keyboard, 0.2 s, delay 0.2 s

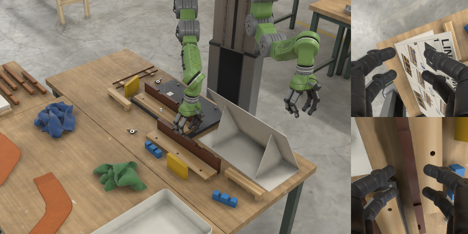R 57 1165 1461, -8 99 -6, -83 -10 -55, 38, tips 18 -27 147, 18 27 147, -18 27 146, -18 -27 147. L 468 949 1306, 4 98 -21, -95 -3 -32, 38, tips 18 27 147, 18 -27 147, -18 -27 147, -18 27 147. Base. Camera 1273, 0 60 80, 100 -1 0

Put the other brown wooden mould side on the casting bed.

R> w1 x1 L> x1
